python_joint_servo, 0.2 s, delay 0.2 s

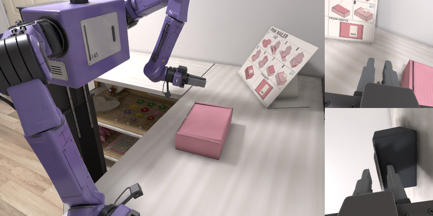R joints 106 41 -2 95 -63 95 59, 579 -467 874, 99 -11 0, 0 0 -100, 30. L joints 119 -2 19 138 -14 125 -48, 443 214 925, 94 28 -21, 29 -96 2, 18. Torso joints 754. Base. Camera 686 -688 1336, -38 78 -50, 91 42 -3
right.servo_j([1.846, 0.708, -0.037, 1.660, -1.094, 1.663, 1.022])
right.gripper.move(0.030)
left.servo_j([2.076, -0.031, 0.329, 2.404, -0.242, 2.187, -0.839])
left.gripper.move(0.018)
torso.move(0.754)
base.move(0.000, 0.000, 0.000)

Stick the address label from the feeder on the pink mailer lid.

right.servo_j([1.847, 0.707, -0.037, 1.657, -1.090, 1.658, 1.025])
right.gripper.move(0.000)
left.servo_j([2.076, -0.030, 0.329, 2.402, -0.241, 2.186, -0.840])
base.move(0.000, 0.000, 0.001)
